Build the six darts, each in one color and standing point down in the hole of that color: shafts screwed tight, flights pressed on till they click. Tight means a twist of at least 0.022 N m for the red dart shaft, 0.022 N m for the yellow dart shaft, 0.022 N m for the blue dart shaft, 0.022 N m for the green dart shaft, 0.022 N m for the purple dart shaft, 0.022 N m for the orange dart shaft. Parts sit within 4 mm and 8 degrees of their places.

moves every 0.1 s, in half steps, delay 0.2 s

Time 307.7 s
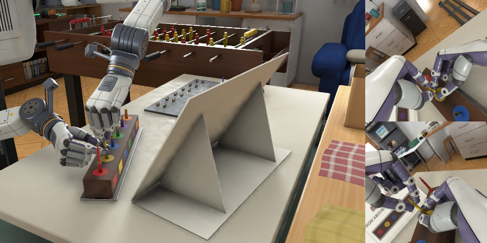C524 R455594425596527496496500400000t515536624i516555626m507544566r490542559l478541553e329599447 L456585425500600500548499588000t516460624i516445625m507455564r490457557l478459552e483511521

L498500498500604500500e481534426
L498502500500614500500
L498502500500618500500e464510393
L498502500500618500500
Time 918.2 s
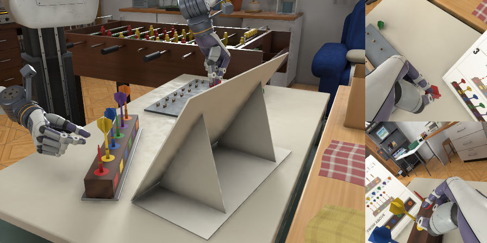C524 R443586425596528497497500400007t515531624i515563626m507543574r490540566l478539559e321567480 L523571486493590458434464434000t513467624i518453624m506454563r490457556l478458551e520515573

L468486464507460505500t507483495i503515493m500500499e481478428
L468494466505460505500t506486497i502512495e482466434
L468496466506460507500e478466433
L469500468506462507500i503514494e477464437
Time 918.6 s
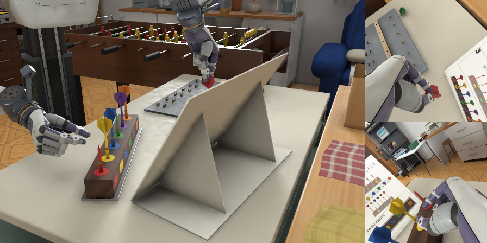C524 R443586425596528497497500400007t515531624i515563626m507543574r490540566l478539559e321567480 L517567479502592462455467417000t514467624i517452625m506454562r490457556l478458551e517513558

L468500466506462507500e473464438
L470500465506462507500t506483494i503517492m500500501e469468439
L470498463506462507500t506485495i503514494e465480442
L470498465506462507500
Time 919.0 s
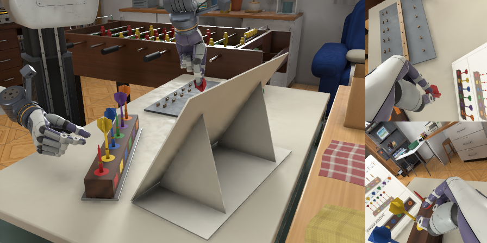C524 R443586425596528497497500400007t515531624i515563626m507543574r490540566l478539559e321567480 L511567472508594467482469407000t514467625i517452625m506455562r490457556l478458551e512505544

L468500466506462507500t506484495i503515493
L470498463506460507500t506486496i503514494
L468500466506460507500t505483495i503517493
L468500466504462507500t505485496i503515494
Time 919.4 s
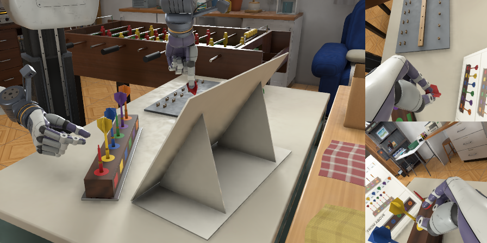C524 R443586425596528497497500400007t515531624i515563626m507543574r490540566l478539559e321568479 L504567465511596474510473404000t515467625i517452625m506454563r490457556l478458551e505504533

L470502465503462505500t505483495i503517493
L472500465501462506500t505484495i502512495
L470500465500460508500t506481494i503514494
L471500467498462509500t505483495i501513495
